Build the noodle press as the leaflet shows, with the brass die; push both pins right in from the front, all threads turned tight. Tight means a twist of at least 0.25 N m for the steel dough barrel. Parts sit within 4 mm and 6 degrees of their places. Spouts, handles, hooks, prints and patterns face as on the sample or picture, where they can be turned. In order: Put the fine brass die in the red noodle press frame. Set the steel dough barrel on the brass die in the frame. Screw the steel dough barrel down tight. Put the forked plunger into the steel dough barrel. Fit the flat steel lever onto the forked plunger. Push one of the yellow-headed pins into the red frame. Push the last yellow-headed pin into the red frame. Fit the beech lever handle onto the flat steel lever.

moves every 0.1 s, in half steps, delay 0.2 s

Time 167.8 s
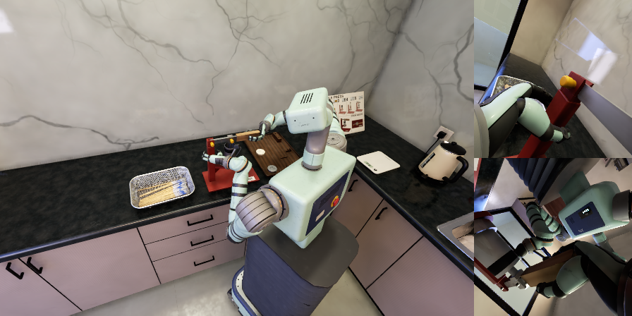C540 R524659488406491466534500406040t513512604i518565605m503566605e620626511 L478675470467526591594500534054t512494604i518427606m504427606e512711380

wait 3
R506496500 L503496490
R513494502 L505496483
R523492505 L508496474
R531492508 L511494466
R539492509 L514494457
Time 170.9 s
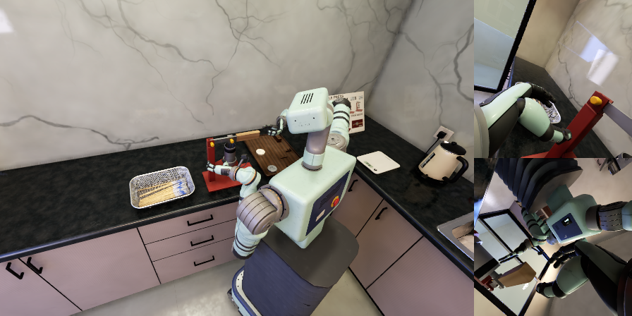C540 R549656497407491466534500406040t513512604i518565605m503566605e638623505 L486672448467526591594500534054t512494604i518427606m504427606e519715366

hold
hold
hold
hold
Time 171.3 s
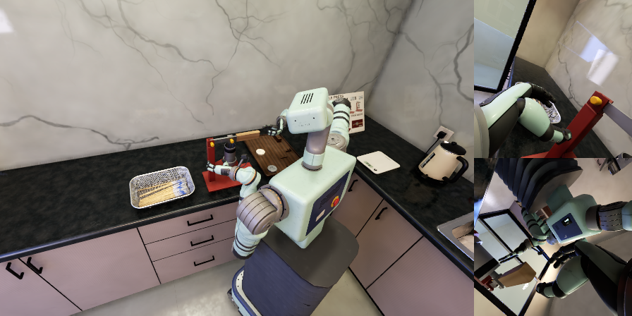C540 R549656497407491466534500406040t513512604i518565605m503566605e638623505 L486672448467526591594500534054t512494604i518427606m504427606e519715366

done
